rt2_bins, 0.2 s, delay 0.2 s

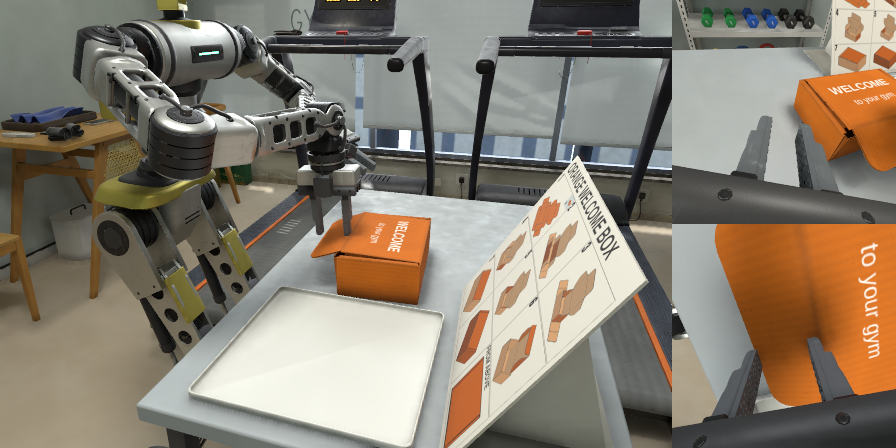R 415 -99 851, 8 1 -100, 100 4 8, 45. L 411 148 906, 86 -34 -37, -40 -91 -9, 24. Base. Camera 706 -935 1219, -30 88 -38, 95 32 -1

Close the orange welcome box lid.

0 128 128 132 128 128 128 152 128 128 128 128 128 128 199 128 128 128
